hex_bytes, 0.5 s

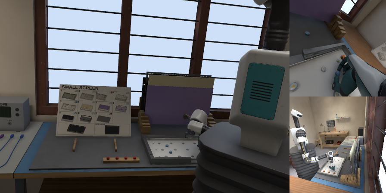R 381 599 1299, 0 100 0, 76 0 65, 8, tips 18 30 106, 18 62 108, 7 45 62, -10 42 56, -22 42 51. Base. Camera 1433, 2 25 97, 100 -8 0

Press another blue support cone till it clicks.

7EE80F73A800800800FC67FF8448018077C88017F37EF89A8027DD8888047E186F800800800
